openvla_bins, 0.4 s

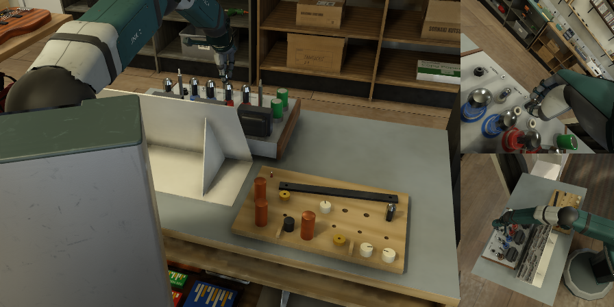R -15 -237 1368, 3 81 58, 30 -56 77, 14, tips 15 33 124, 24 61 125, 6 62 125. Base. Camera 767, -3 -81 -59

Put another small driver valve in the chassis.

128 129 129 128 128 128 0 128 128 128 128 128 128 128 128 128 128 128 128
